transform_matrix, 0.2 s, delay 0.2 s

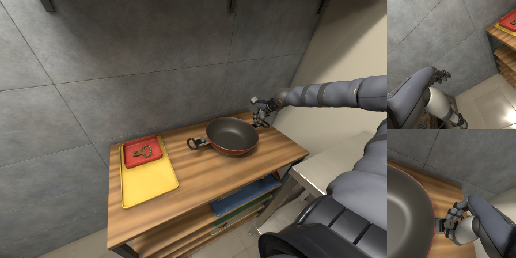R 502 -612 93, 0 -1 -100, 86 -51 0, 16, tips 13 30 124, 24 61 125, 6 62 125, -10 41 57, -21 41 52. L 352 447 256, 0 0 -100, -100 0 0, 96, tips 15 12 123, 21 -106 124, 4 -106 125, -13 -107 122, -28 -104 102. Base. Head -27 39. Camera 127 -38 529, 69 -35 -63, -45 -89 0
right matrix: 0.515 0.857 -0.003 0.502 0.857 -0.515 -0.006 -0.612 -0.007 0.000 -1.000 0.093; gripper: 0.016; thumb: 0.013 0.030 0.124; index: 0.024 0.061 0.125; middle: 0.006 0.062 0.125; ring: -0.010 0.041 0.057; little: -0.021 0.041 0.052
left matrix: -0.002 -1.000 -0.003 0.352 -1.000 0.002 -0.004 0.447 0.004 0.003 -1.000 0.256; gripper: 0.096; thumb: 0.015 0.012 0.123; index: 0.021 -0.106 0.124; middle: 0.004 -0.106 0.125; ring: -0.013 -0.107 0.122; little: -0.028 -0.104 0.102
base: 0.000 0.000 0.000
head: -0.470 0.681

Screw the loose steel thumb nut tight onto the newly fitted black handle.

right matrix: 0.951 0.308 0.001 0.502 0.308 -0.951 0.002 -0.613 0.002 -0.001 -1.000 0.094; gripper: 0.002; thumb: 0.018 0.045 0.119; index: 0.022 0.053 0.122; middle: 0.006 0.056 0.122; ring: -0.010 0.042 0.057; little: -0.021 0.042 0.051
left matrix: -0.002 -1.000 -0.002 0.352 -1.000 0.002 -0.004 0.447 0.004 0.002 -1.000 0.256
